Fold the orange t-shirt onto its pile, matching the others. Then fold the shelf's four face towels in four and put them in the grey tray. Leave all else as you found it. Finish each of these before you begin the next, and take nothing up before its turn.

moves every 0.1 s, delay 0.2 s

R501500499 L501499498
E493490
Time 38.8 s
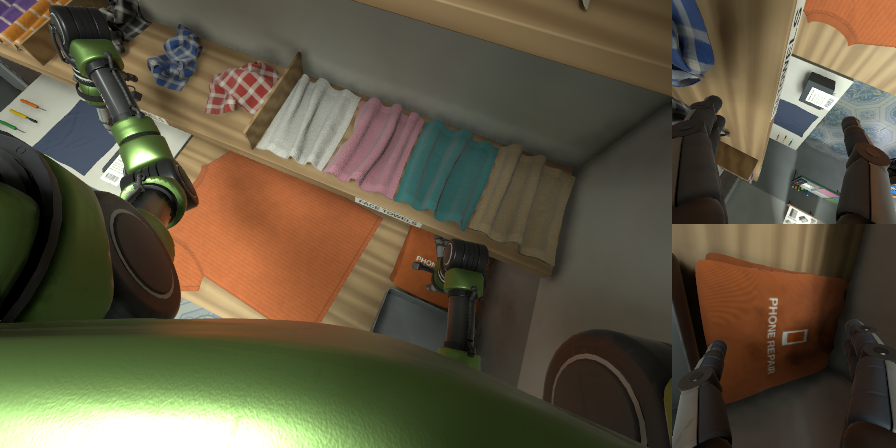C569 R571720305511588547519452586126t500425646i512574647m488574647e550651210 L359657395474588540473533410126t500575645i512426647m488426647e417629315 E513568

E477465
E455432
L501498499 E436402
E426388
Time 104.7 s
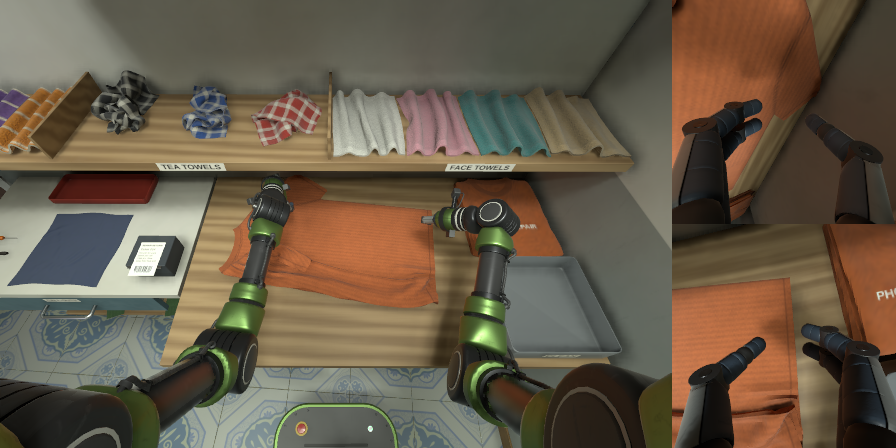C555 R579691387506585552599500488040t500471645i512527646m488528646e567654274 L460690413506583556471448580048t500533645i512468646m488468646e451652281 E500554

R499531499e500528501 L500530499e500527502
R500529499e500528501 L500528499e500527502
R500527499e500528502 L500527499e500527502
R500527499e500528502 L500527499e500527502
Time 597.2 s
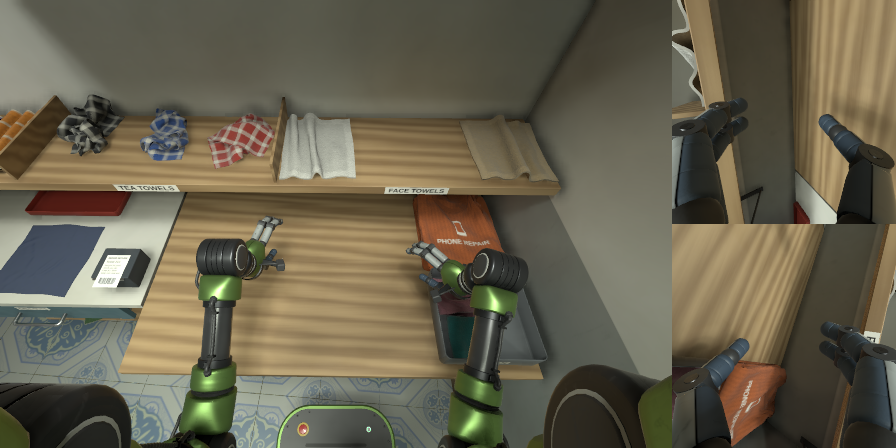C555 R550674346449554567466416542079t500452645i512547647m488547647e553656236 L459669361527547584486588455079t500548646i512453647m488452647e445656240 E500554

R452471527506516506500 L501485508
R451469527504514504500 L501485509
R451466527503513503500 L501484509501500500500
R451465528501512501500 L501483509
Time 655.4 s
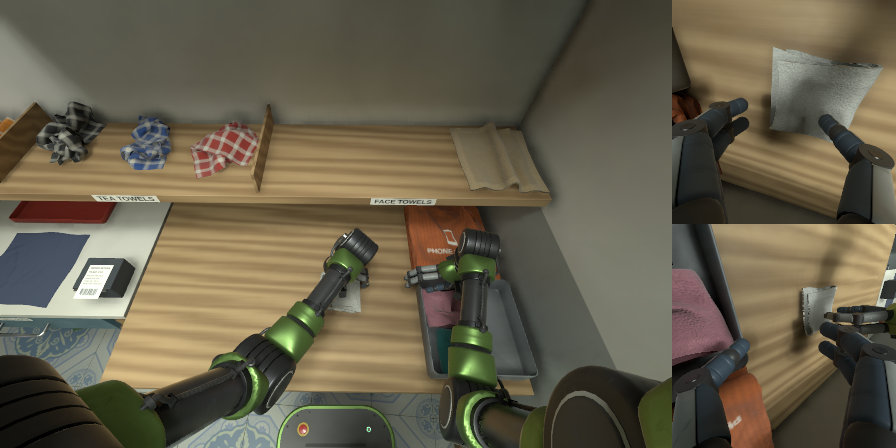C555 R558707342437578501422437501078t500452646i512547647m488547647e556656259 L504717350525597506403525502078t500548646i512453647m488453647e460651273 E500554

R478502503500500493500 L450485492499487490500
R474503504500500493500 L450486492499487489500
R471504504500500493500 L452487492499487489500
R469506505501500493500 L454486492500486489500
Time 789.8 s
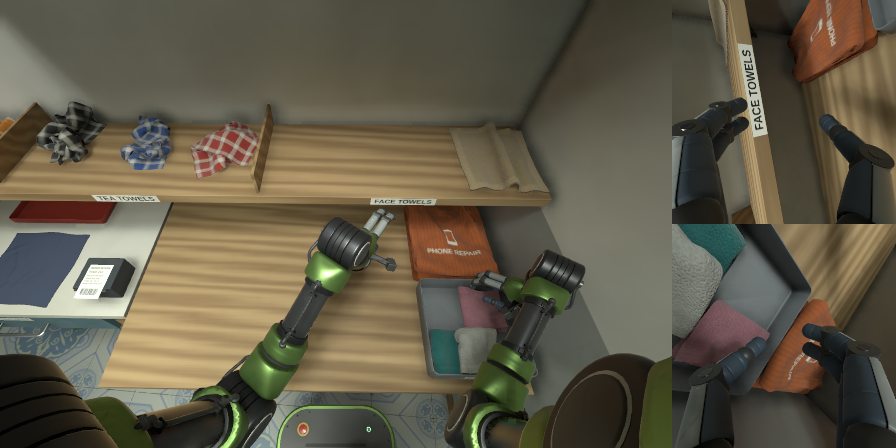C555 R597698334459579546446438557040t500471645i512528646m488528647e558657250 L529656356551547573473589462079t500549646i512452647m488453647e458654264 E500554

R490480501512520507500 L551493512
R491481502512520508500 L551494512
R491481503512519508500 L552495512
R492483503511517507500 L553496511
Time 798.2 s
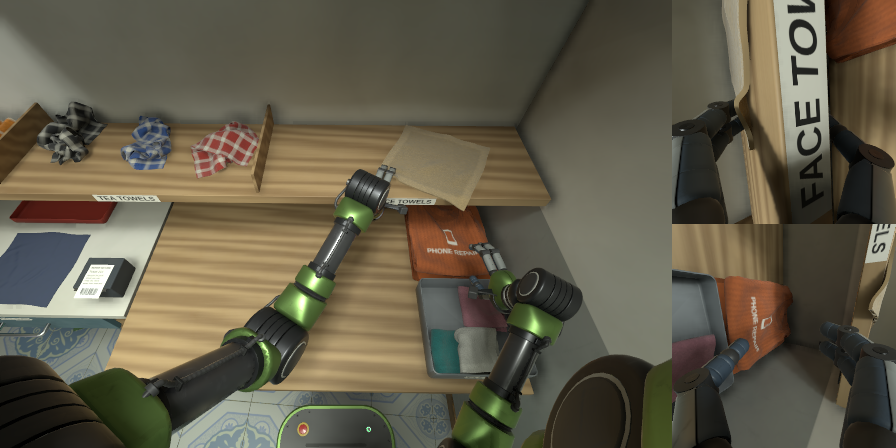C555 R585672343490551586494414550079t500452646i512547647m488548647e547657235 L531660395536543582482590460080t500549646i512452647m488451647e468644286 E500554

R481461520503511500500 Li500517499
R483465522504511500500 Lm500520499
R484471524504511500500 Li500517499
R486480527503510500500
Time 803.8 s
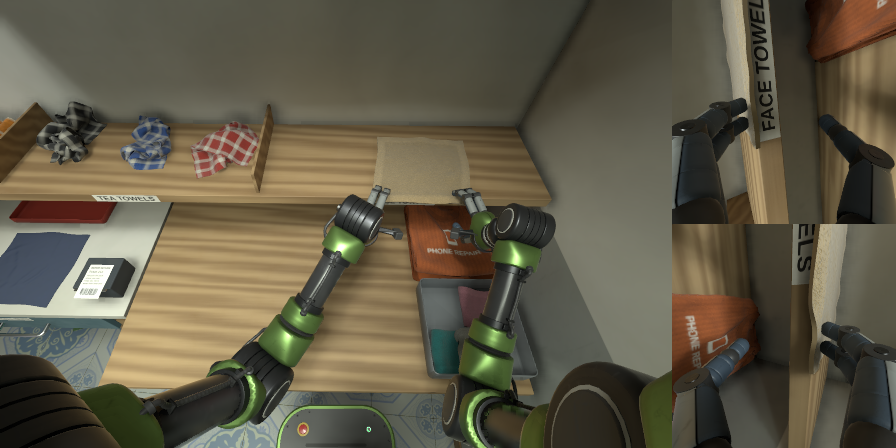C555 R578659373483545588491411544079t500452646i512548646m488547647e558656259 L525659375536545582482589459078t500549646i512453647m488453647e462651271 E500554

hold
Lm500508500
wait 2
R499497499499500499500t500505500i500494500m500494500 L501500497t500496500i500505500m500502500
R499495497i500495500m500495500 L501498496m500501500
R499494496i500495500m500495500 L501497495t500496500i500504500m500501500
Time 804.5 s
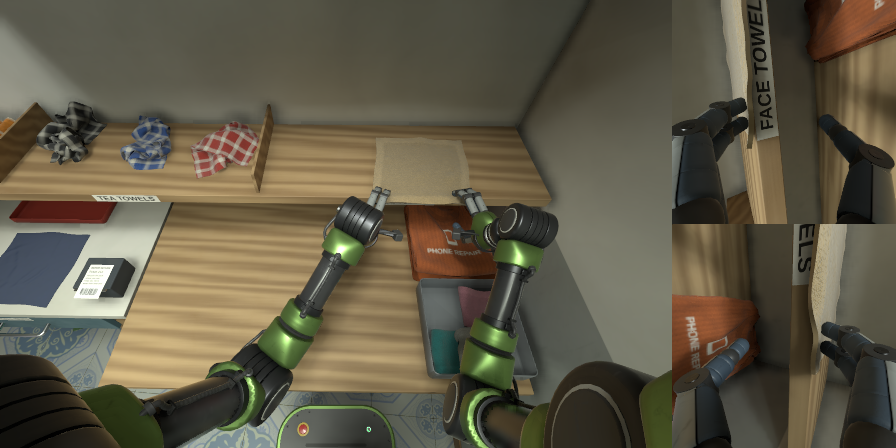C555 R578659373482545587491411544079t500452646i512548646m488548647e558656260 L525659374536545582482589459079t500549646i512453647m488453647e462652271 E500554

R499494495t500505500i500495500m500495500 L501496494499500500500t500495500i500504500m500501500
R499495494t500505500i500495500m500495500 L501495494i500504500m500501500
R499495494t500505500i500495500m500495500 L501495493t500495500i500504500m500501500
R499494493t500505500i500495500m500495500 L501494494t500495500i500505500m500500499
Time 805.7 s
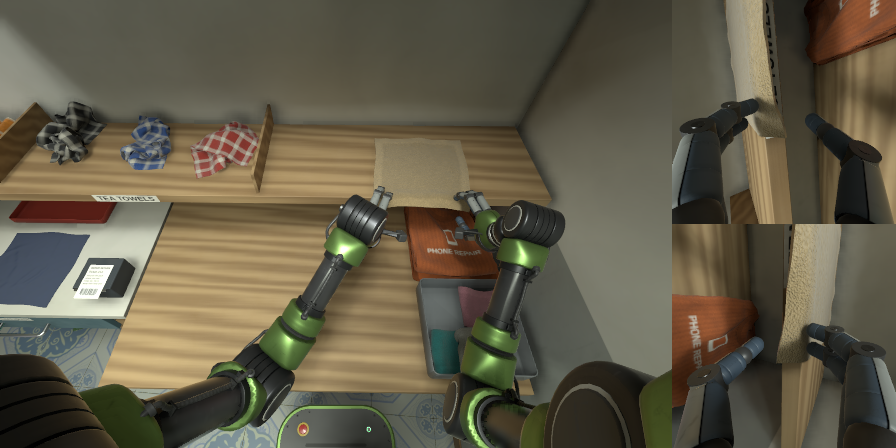C555 R578655371482546587490411545044t500470646i512531647m488531647e559656260 L526656372536546582482589458055t500531646i512466647m488452646e462651271 E500554

R499495501t500506500i500495500m500495500 L499496500t500495500i500505500
R498495501t500506500i500495500m500495500 L499495500t500496500i500504500
R498495501t500506500i500495500m500495500 L500495501t500496500i500504500
R498495501t500506500i500495500m500495500 L500495501t500495500i500505500
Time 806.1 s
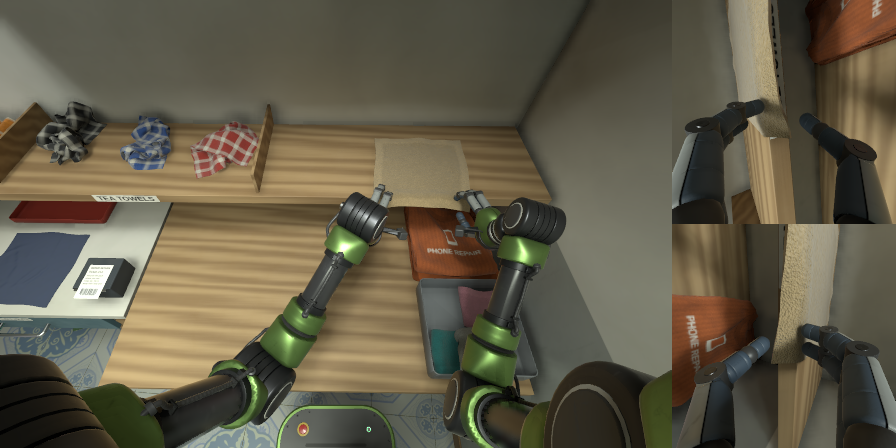C555 R578654371482546587490411545032t500477646i512525647m488526647e559656261 L526655372536546582482589458046t500525645i512472646m488452646e463651272 E500554

R499495501t500506500i500495500m500495500 L500496501i500505500
R499495501t500506500i500495500m500495500 L500496501t500496500i500505500
R499495500t500506500i500495500m500495500 L500495501t500495500i500505500
R498495500t500506500i500495500m500495500 L499495501i500505500
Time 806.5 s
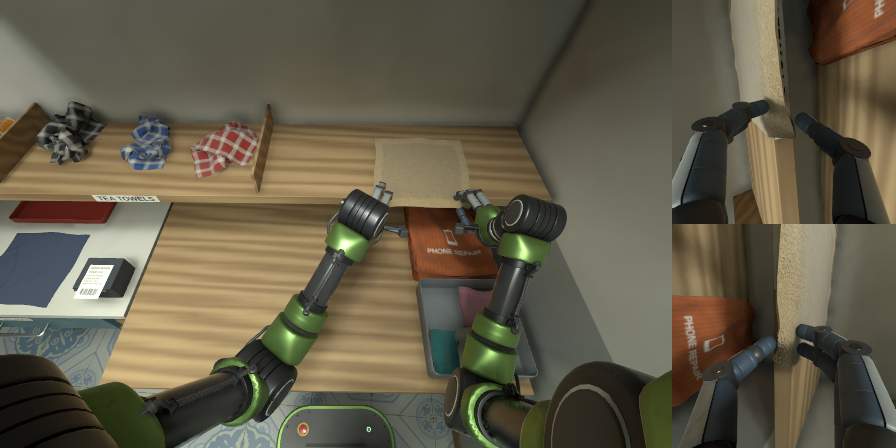C555 R577652372482546587490411545019t500484646i512520647m488520647e559656262 L527653373535546581482589458039t500520645i512477646m488452646e464650273 E500554

R498495500t500506500i500495500m500495500 L499495501t500495500i500505500
R498495501t500506500i500495500m500495500 L499495500t500495500i500505500
R498496501t500506500i500495500m500495500 L500495500i500505500
Rt500506500i500494500m500494500 Lt500495500i500505500
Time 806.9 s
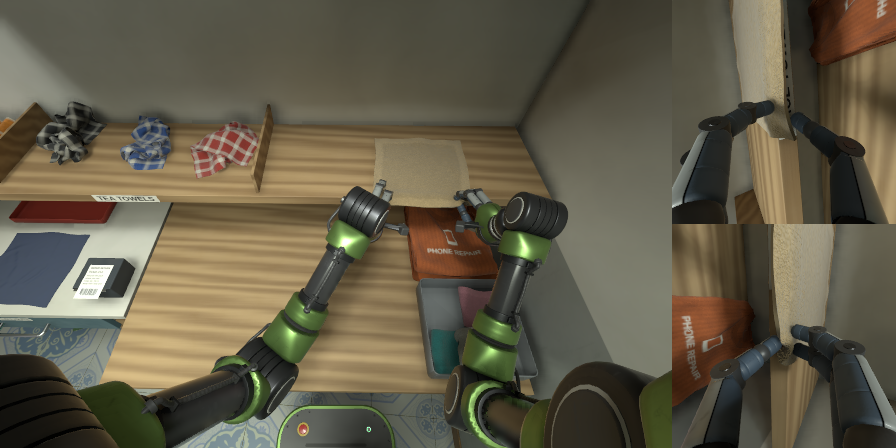C555 R577651373482546587490411545007t500491646i512515647m488515647e560655263 L527652373536546581482589458030t500515645i512483646m488452646e464650273 E500554

R499498500t500507500i500494500m500494500 Lt500495500i500505500
R499498499t500506499i500493499m500493499 L499499499t500495500i500505500
Rt500503499i500492499m500492499 Lt500495500i500505500
Rt500502498i500491498m500496498 Lt500495500i500505500
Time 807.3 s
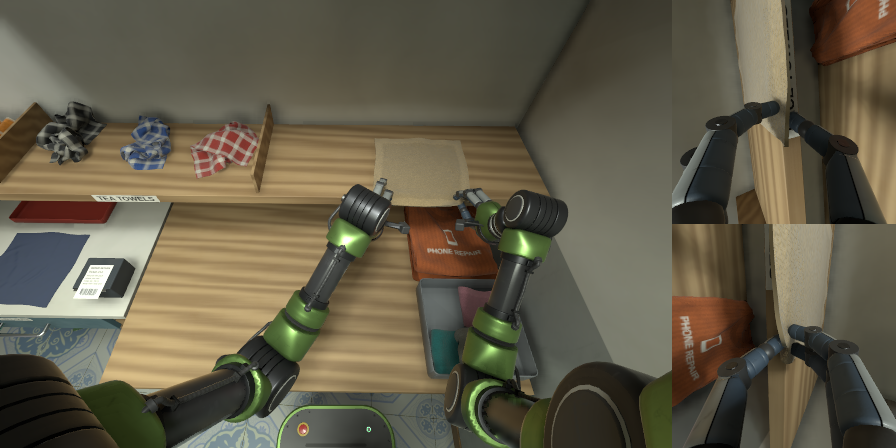C555 R577651373482546587490411545003t500493648i512513648m488513648e560655264 L527651373536546582482589458023t500510645i512487647m488452646e464650274 E500554

Rt500518491i500486494m500486494 Lt500495500i500505500
Rt500531481i500478488m500477488 Lt500495500i500506500
Rt500539472i500471482m500469483 Li500507499
Li500506499
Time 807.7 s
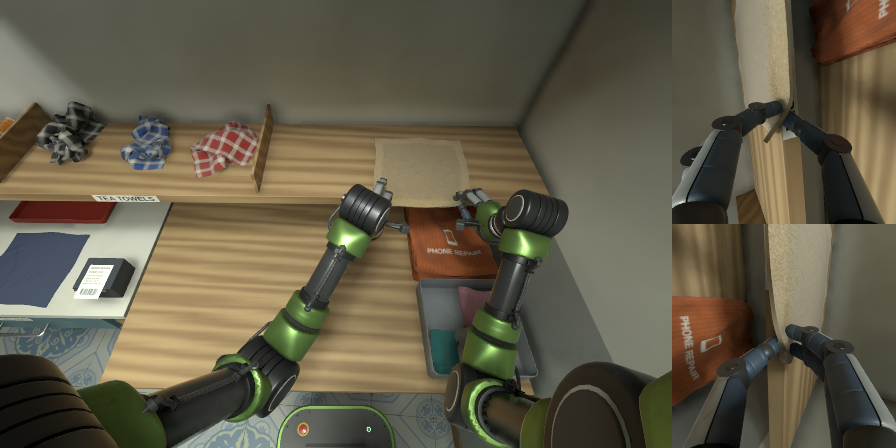C555 R577651373482546587490411545000t500494647i512510648m488512648e560655264 L527651374536546582482589458018t500506646i512490648m488452646e464650274 E500554

Rt500535474 Lt500485492i500514494m500512500
Ri500472484 Lt500473483i500524488m500524498
Rt500534475 Lt500465473i500532481m500531494
Lt500467476i500534481m500525495
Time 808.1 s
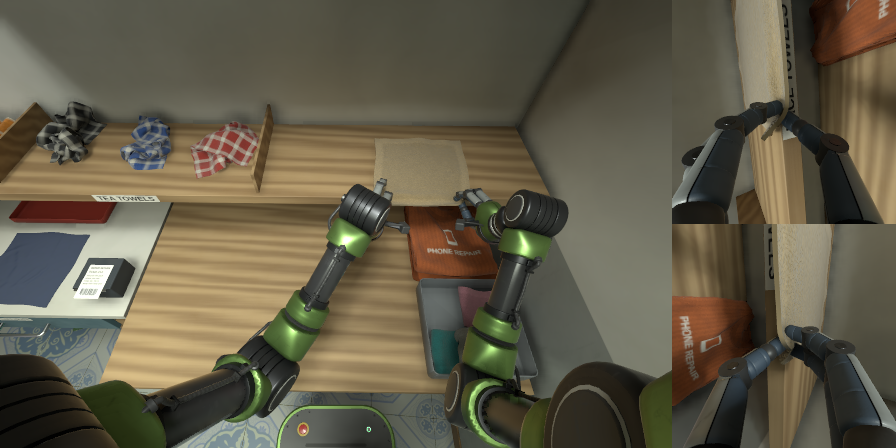C555 R577651373482546587490411545000t500496646i512509647m488511648e560655264 L527651374536546582482589458009t500502645i512490649m488462646e464650274 E500554

Lt500473479i500536480
Lt500477482i500537480
hold
Li500538479
R499499497 L499499497
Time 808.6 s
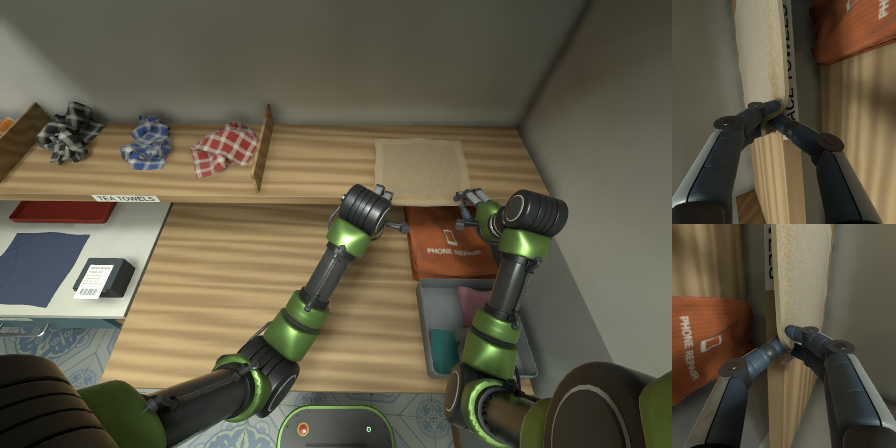C555 R577651373482546587490411545000t500496646i512509647m488511648e560655264 L527651374536546581482589458000t500494641i512489649m488481643e464650274 E500554

R499498495 L499498495
R499497492501499501500 L499497492501500500500m500507498
R499497490 L498496490
R499497488502499501500 L498495488
R500497487 L498495488502501499500
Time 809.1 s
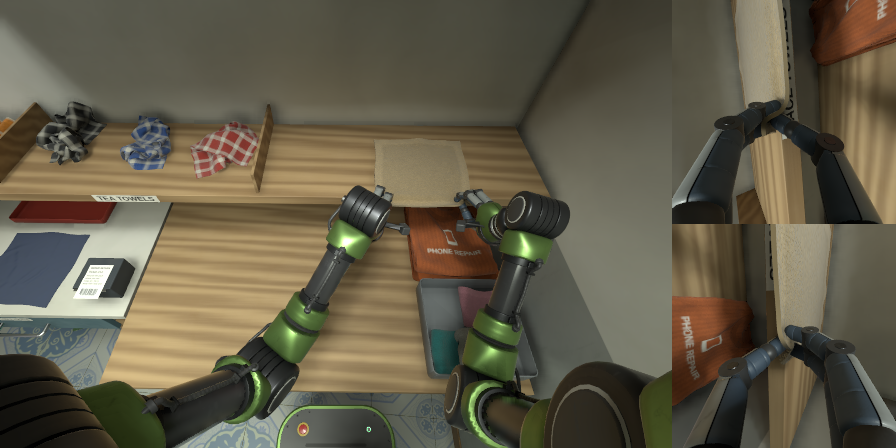C555 R577650371481545587490411544000t500496646i512509647m488511648e559656262 L527651372536545582482589458000t500494641i512489649m488481643e464650273 E500554

R500497488501499500500 L499496489
R499497491501499500500 L499497492i500538479
L499498495
L498498497
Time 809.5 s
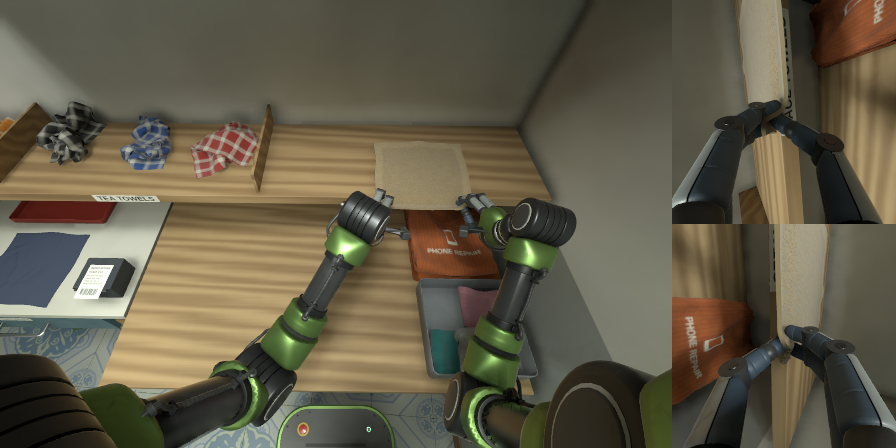C555 R577649368480544588490410543000t500496646i512509647m488511648e559656260 L527650369537544582482590460000t500494641i512489649m488481643e463651271 E500554

R499499498
hold
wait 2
R498498494501500500500 L498498494501499500500
R497498488502500501500 L497498488502499499500
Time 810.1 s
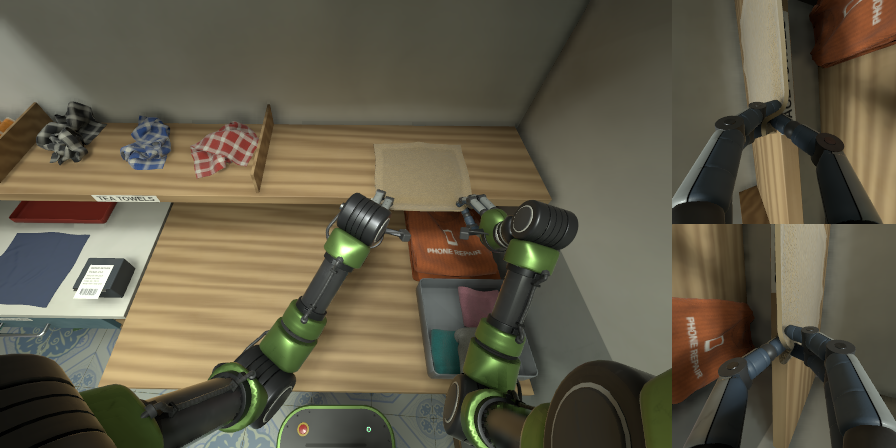C555 R577649367480544588490410542000t500496646i512509647m488511648e559656259 L527649368537544582482590460000t500494641i512489649m488481643e463651270 E500554

R495497480503500501500 L495497480503499499500
R492497473503500501500 L492498473504500498500
R487499466503500501500 L488499466
R483502462 L483502462503500499500
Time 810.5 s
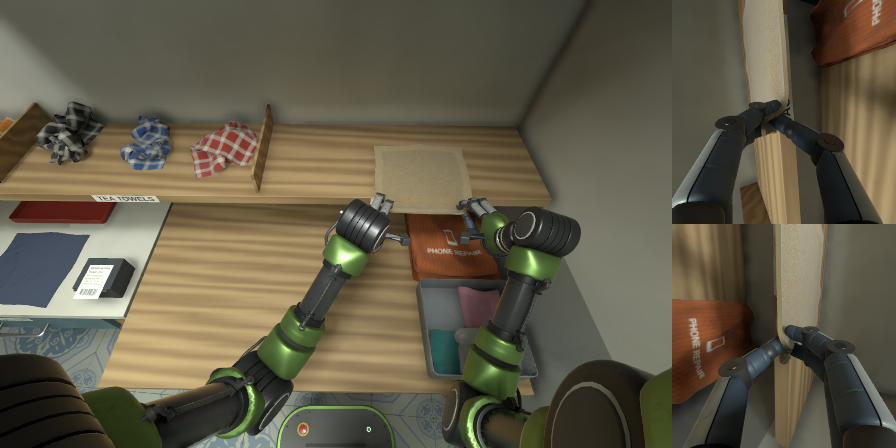C555 R576649363480541589491409540000t500496646i512509647m488511648e557657254 L526649363536541584483591462000t500494641i512489649m488481643e460653266 E500554

R478506460502500500500 L478506460
R475510461 L474510461
R471512463499500500500 L471513463499500500500
R469513466497500499500 L469514466497500501500
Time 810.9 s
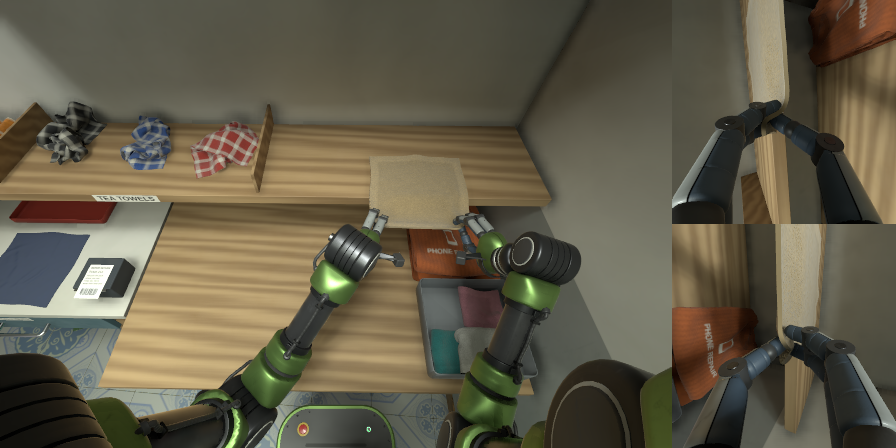C555 R571650353479539590491408538000t500496645i512509647m488511648e553658245 L521650353537539584484592464000t500494641i512489649m488481643e455656259 E500554

R467514469495500499500 L467515469495500502500
R465516472494499499500 L466516472494500502500
R464517473494499499500 L465517473494499503500
R464517473494499499500 L465518473494499503500
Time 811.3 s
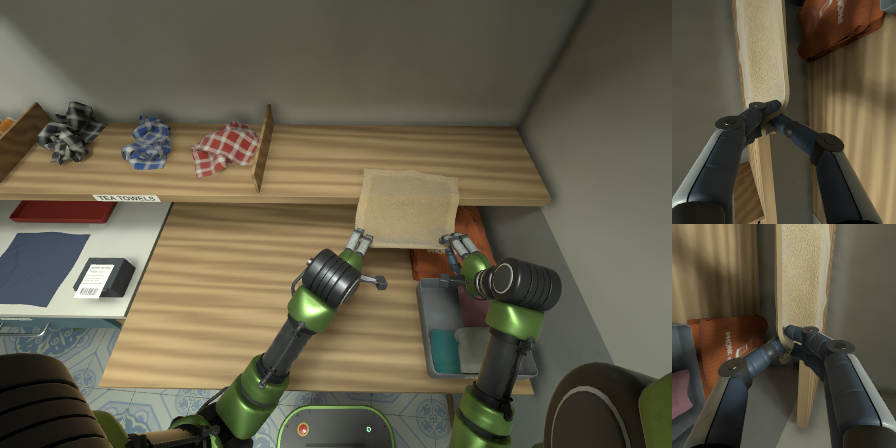C555 R562655343480542588491409541000t500496646i512509647m488511648e548657230 L512655343536542583483591461000t500494641i512489649m488481643e446658248 E500554

R464518472494500499500 L464518472494499503500
R464518471494500498500 L464518471494500502500
R465519471494500498500 L465519471494500502500
R466520472494500499500 L466521473495500502500
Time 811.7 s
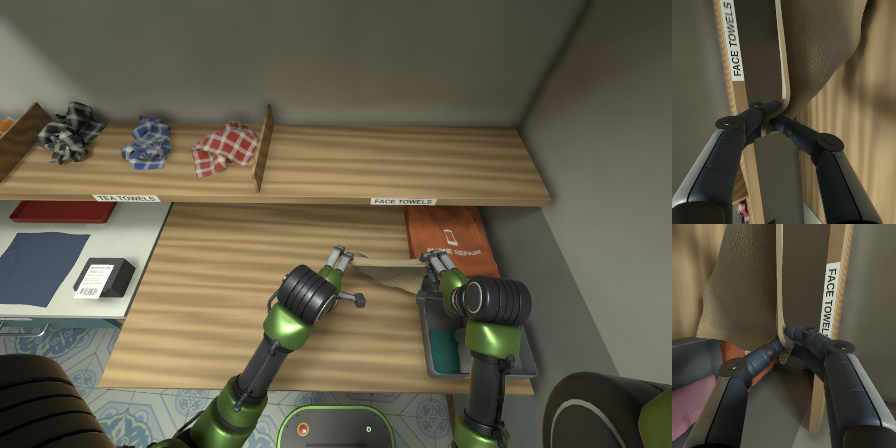C555 R549661333480549585489413548000t500496646i512509647m488511647e549654216 L499661334534549580480587455000t500494641i512489649m488481643e436657236 E500554

R468523476494500499500 L468524476495500503500
R470526479494500499500 L470526480495500503500
R475527484495499499500 L474527484495500502500
R479527488495499499500 L479526488495500502500
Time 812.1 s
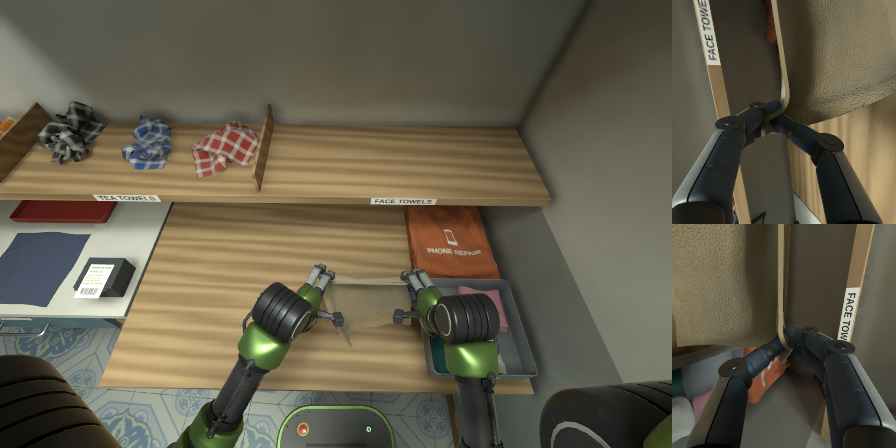C555 R538669325482555581488417554000t500496646i512509647m488511647e557651209 L489669326533555577478584450000t500494641i512489649m488481643e430655226 E500554

R485523492 L485523492496499502500
R489519495497500500500 L489518495
R494512497498500500500 L494512497498500501500
hold
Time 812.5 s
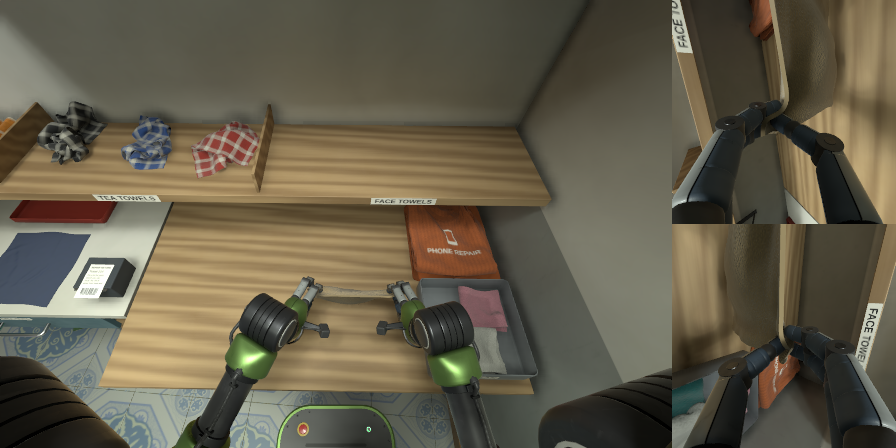C555 R532676322482559579487419557000t500496646i512509647m488511647e562650208 L483677323532559574477581446000t500494641i512489649m488481643e428654220 E500554

hold
hold
L499500500
hold
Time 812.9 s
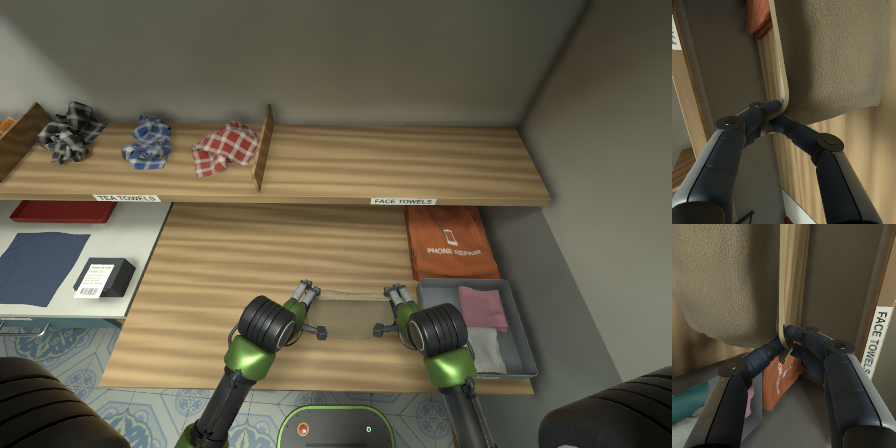C555 R532678322482559578487420558000t500496646i512509647m488511647e563650208 L482678322532560573476580445000t500494641i512489649m488481643e428653219 E500554

hold
hold
hold
L501500500
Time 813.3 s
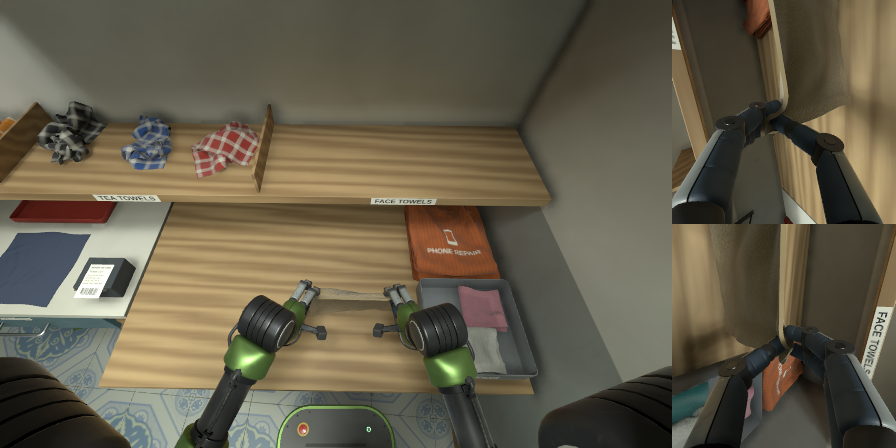C555 R532678322482560578487420558000t500496646i512509647m488511647e563650208 L482678323532560573476580445000t500494641i512489649m488481643e428653219 E500554

R501500500
hold
L500500500
hold
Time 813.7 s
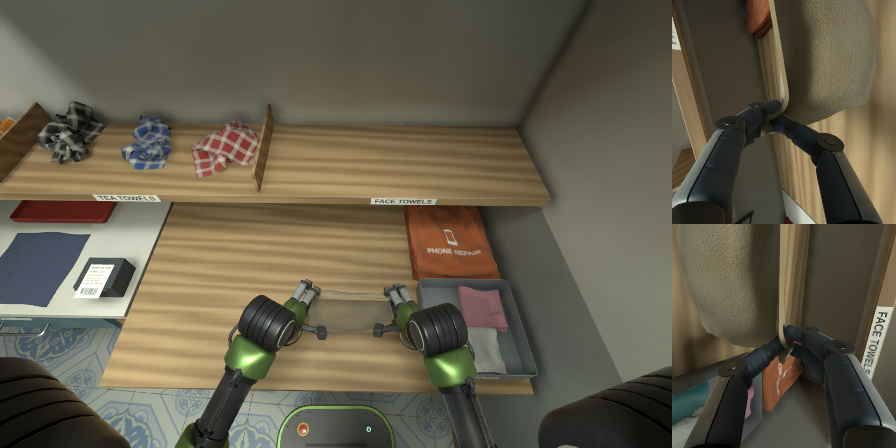C555 R532678322482560578487420558000t500496646i512509647m488511647e562650208 L482678323532560573476580445000t500494641i512489649m488481643e428653219 E500554

hold
hold
hold
hold
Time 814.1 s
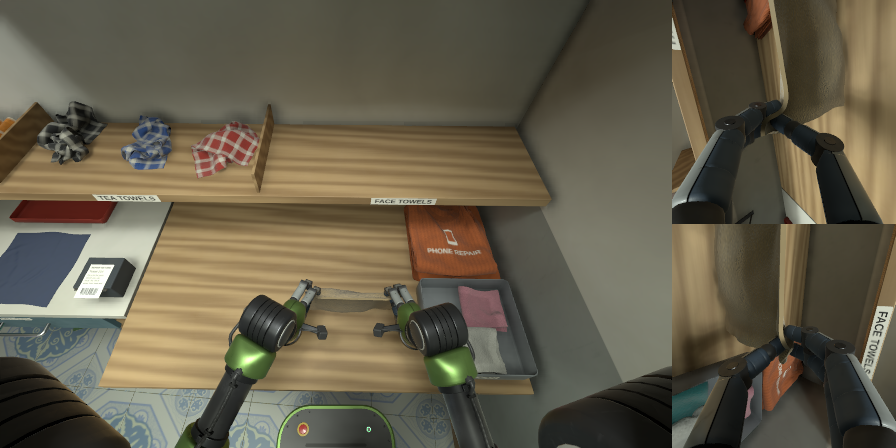C555 R532678322482560578487420558000t500496646i512509647m488511647e562650208 L482678323532560573476580445000t500494641i512489649m488481643e428653219 E500554

hold
hold
hold
hold
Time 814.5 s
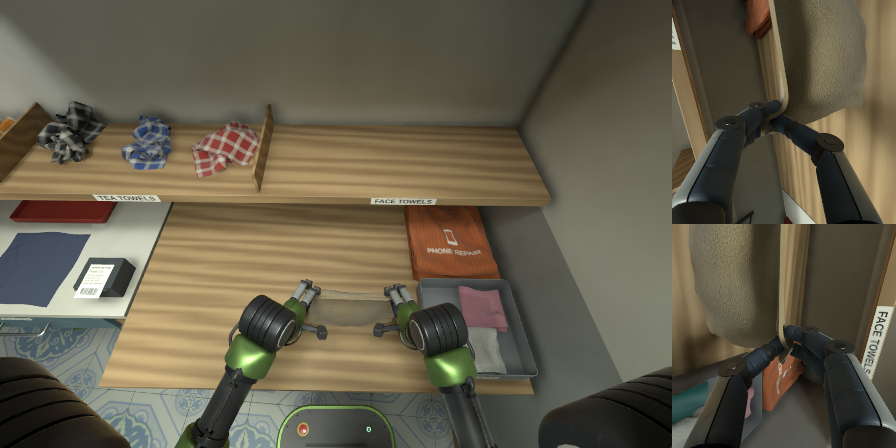C555 R532678322482560578487420558000t500496646i512509647m488511647e562650208 L482678323532560573476580445000t500494641i512489649m488481643e428653219 E500554

hold
hold
hold
hold
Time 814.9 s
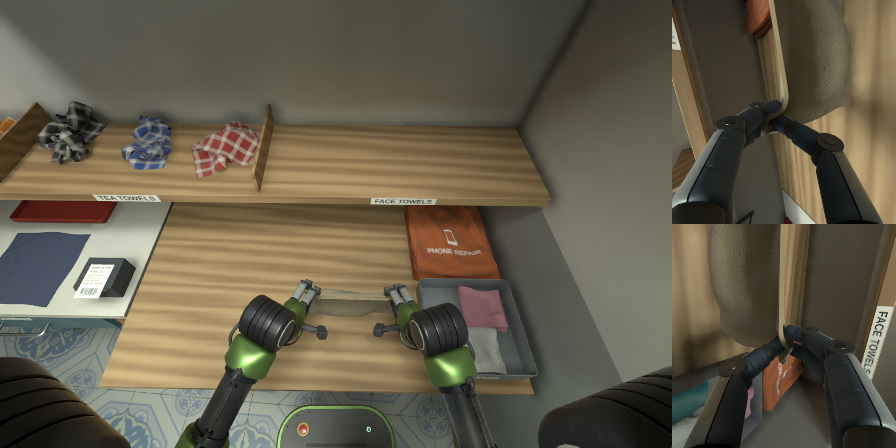C555 R532678322482560578487420558000t500496646i512509647m488511647e562650208 L482678323532560573476580445000t500494641i512489649m488481643e428653219 E500554

hold
hold
hold
hold
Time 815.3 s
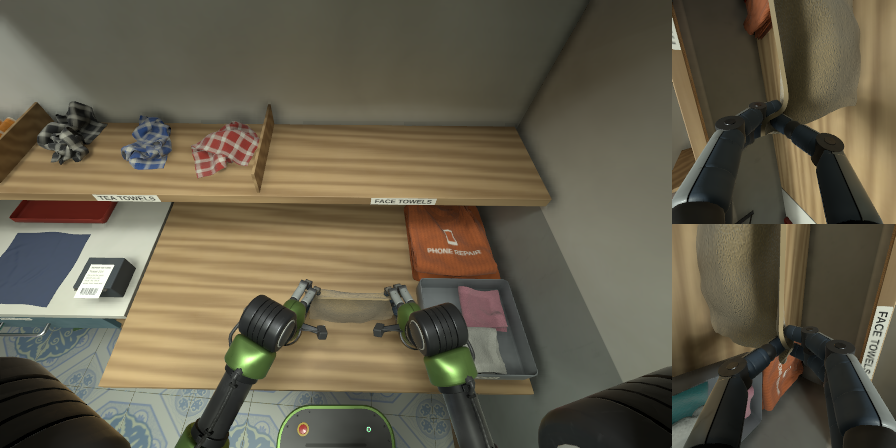C555 R532678322482560578487420558000t500496646i512509647m488511647e562650208 L482678323532560573476580445000t500494641i512489649m488481643e428653219 E500554

hold
hold
hold
hold
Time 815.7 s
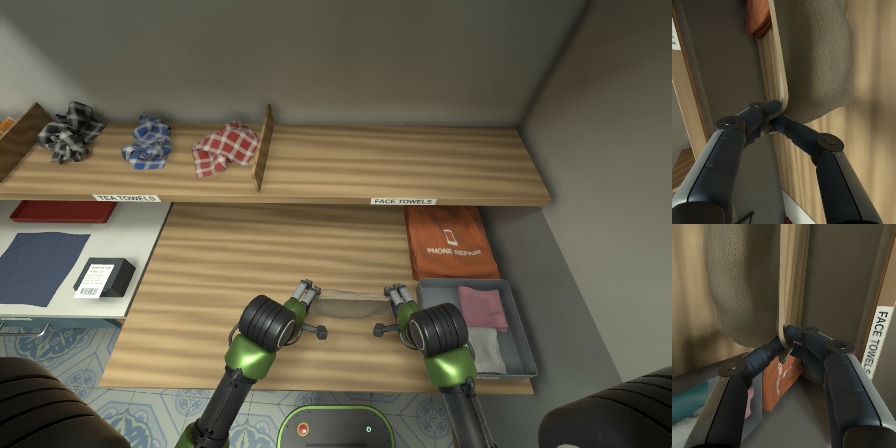C555 R532678322482560578487420558000t500496646i512509647m488511647e562650208 L482678323532560573476580445000t500494641i512489649m488481643e428653219 E500554

hold
hold
hold
hold
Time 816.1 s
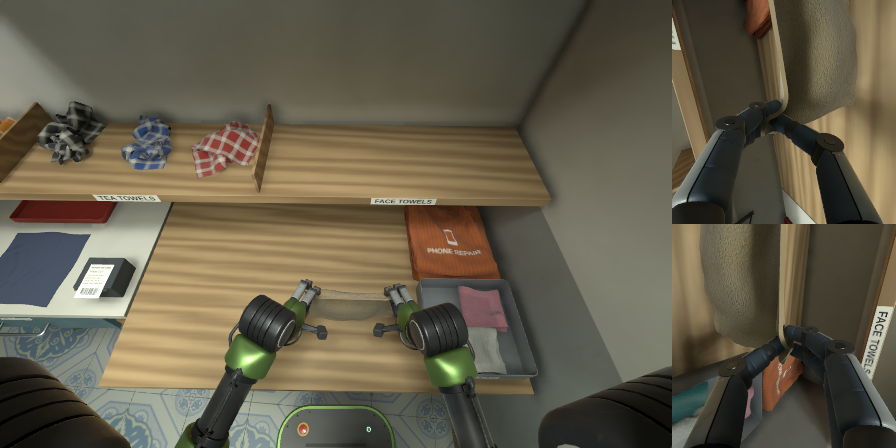C555 R532678322482560578487420558000t500496646i512509647m488511647e562650208 L482678323532560573476580445000t500494641i512489649m488481643e428653219 E500554

hold
hold
hold
hold
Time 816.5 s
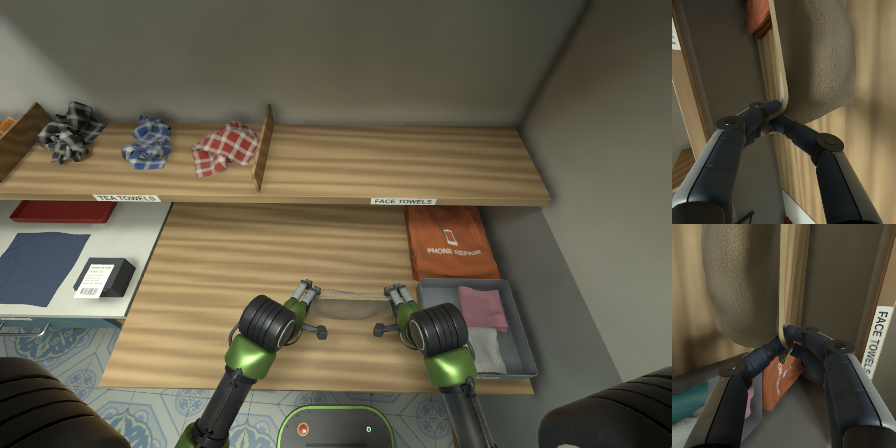C555 R532678322482560578487420558000t500496646i512509647m488511647e562650208 L482678323532560573476580445000t500494641i512489649m488481643e428653219 E500554

hold
hold
hold
hold
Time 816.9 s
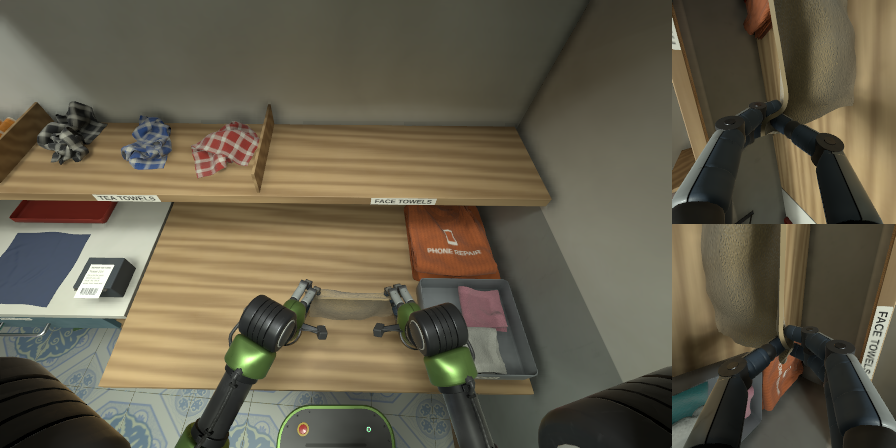C555 R532678322482560578487420558000t500496646i512509647m488511647e562650208 L482678323532560573476580445000t500494641i512489649m488481643e428653219 E500554

hold
hold
R500500500 L500500500
R500503502 L500503502
R500506504 L500506505
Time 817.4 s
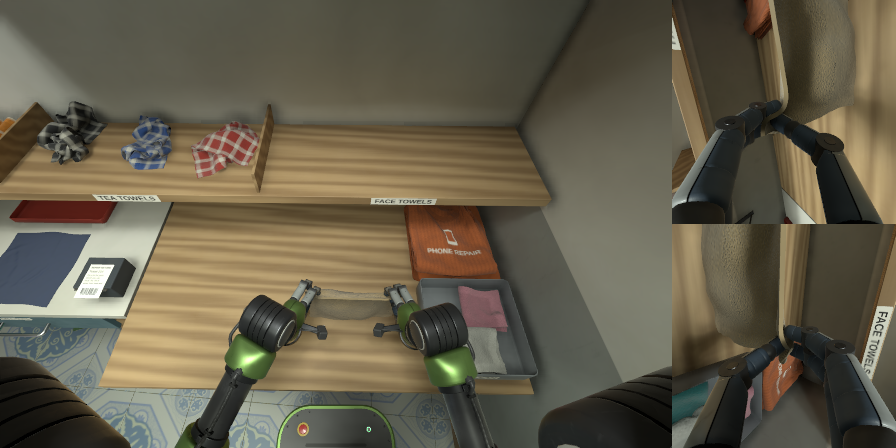C555 R532678322482560578487420558000t500496646i512509647m488511647e562650208 L482678323532560573476580445000t500494641i512489649m488481643e428653219 E500554

R500511509499500500500 L499510509
R500514513 L499514513
R500517520 L499516520
R500518526499500500500 L500518526
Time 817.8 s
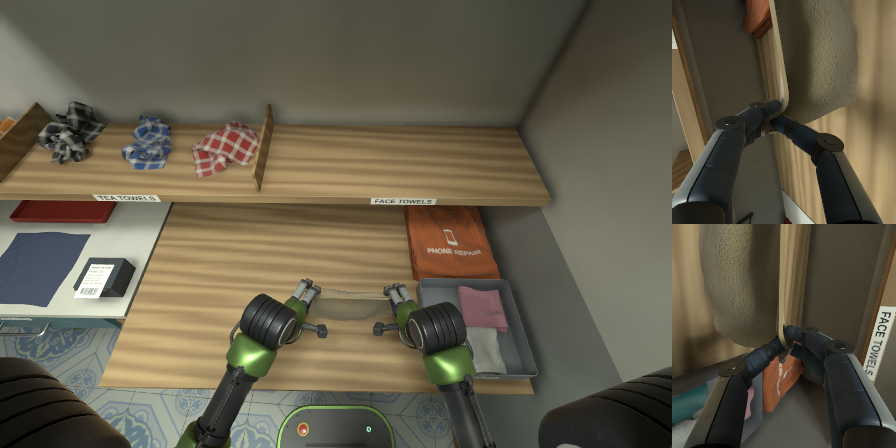C555 R532681324482560578487420558000t500496646i512509647m488511647e561651210 L482681325532560573476580445000t500494641i512489649m488481643e429654220 E500554

R500519530 L500518531
R500518532 L500518532499500500500
R500518533 L499518533
R501518533 L500518533
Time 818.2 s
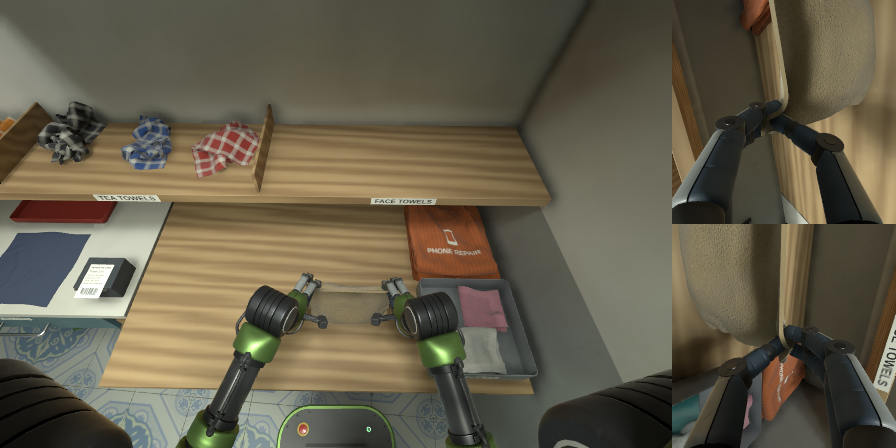C555 R532686332482561577486420559000t500496646i512508647m488511647e558654218 L482686333532560573476580445000t500494641i512489649m488481643e434656226 E500554

R500518531 L500518532
R501520530 L500519530
R500521529 L500521528
R501523528 L500523527
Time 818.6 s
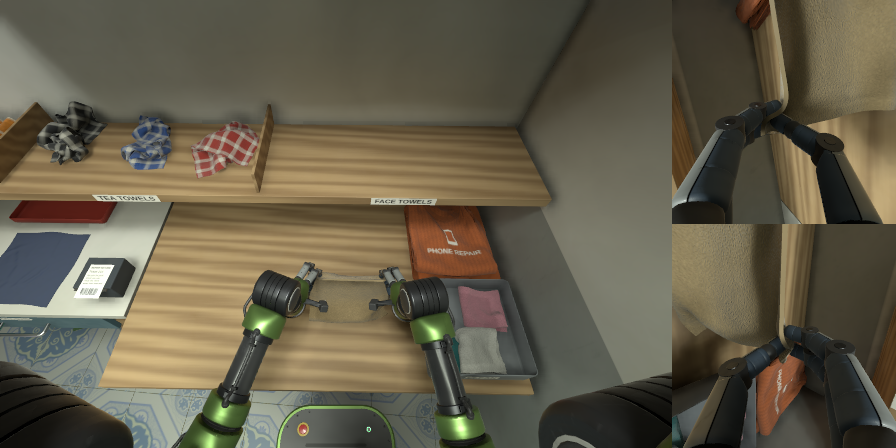C555 R532692342482561577486420559000t500496646i512508647m488511647e555656227 L482692343532561573476580444000t500494641i512489649m488481643e438657234 E500554

R500524527 L500525527
R501526525 L500526526
R500526525 L499526526
R500526524 L499525525
